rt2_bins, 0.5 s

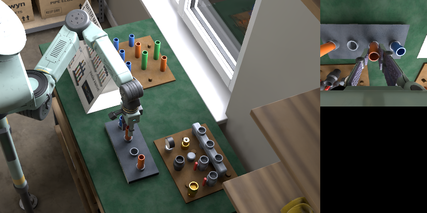R 564 -111 838, 0 0 -100, 2 100 0, 24. Base. Camera 121 -1113 2431, 30 53 -79, 91 -40 8

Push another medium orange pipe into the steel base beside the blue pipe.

0 128 128 125 128 128 128 252 128 128 128
